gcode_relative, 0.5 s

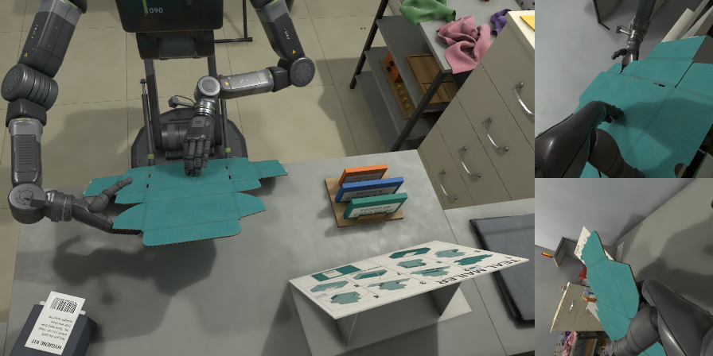R 605 -113 941, -46 89 -2, 81 41 -42, 80, tips 15 -1 125, 21 94 126, 4 94 125, -12 95 122, -28 96 106. L 434 28 798, 67 1 -74, -70 36 -62, 96, tips 16 10 123, 21 -106 124, 4 -106 125, -13 -107 122, -28 -104 102. Base. Camera 1074 31 1800, -49 16 -86, 16 98 9

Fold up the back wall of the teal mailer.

T1 G91 G1 X-23.1 Y-4.5 Z-17.5 A-6.1 B-9.8 C9.1 S79.8
T1 M100 (index) 0.1 -0.9 -0.8
T2 G91 G1 X1.7 Y-0.4 Z2.7 A0.2 B19.8 C0.4 S96.0
T2 M100 (thumb) -0.9 2.0 -1.1
